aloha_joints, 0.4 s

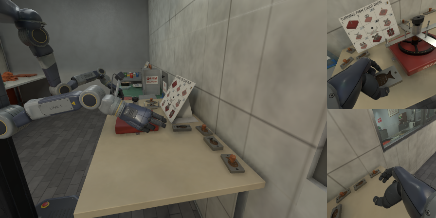R joints 3 15 5 87 3 -39 63, 639 -237 200, 65 49 -57, 60 -80 0, 51, tips 15 14 124, 24 79 125, 6 80 125, -10 41 66, -21 39 60. L joints 50 19 -2 80 38 -83 -40, 444 412 102, 0 -30 -95, -100 -2 0, 32, tips 15 -15 124, 15 -80 125, 7 -44 63, -10 -41 57, -22 -41 52. Torso joints 701. Base. Camera 554 -804 443, 18 93 -33, 98 -19 0
[0.867, 0.326, -0.039, 1.402, 0.660, -1.453, -0.698, 0.34, 0.015, -0.015, 0.124, 0.015, -0.080, 0.125, 0.007, -0.044, 0.063, -0.010, -0.041, 0.057, -0.022, -0.041, 0.052, 0.054, 0.268, 0.090, 1.510, 0.044, -0.683, 1.098, 0.53, 0.015, 0.014, 0.124, 0.024, 0.079, 0.125, 0.006, 0.080, 0.125, -0.010, 0.041, 0.066, -0.021, 0.039, 0.060, 0.701, 0.000, 0.000, 0.000]

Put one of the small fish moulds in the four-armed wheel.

[0.738, 0.428, -0.089, 1.514, 0.630, -1.536, -0.448, 0.18, 0.016, -0.033, 0.121, 0.017, -0.062, 0.122, 0.007, -0.044, 0.063, -0.010, -0.042, 0.057, -0.022, -0.042, 0.051, 0.055, 0.268, 0.090, 1.511, 0.045, -0.683, 1.097, 0.53, 0.015, 0.013, 0.125, 0.024, 0.079, 0.125, 0.006, 0.079, 0.125, -0.010, 0.041, 0.066, -0.021, 0.039, 0.060, 0.701, 0.000, 0.000, 0.000]
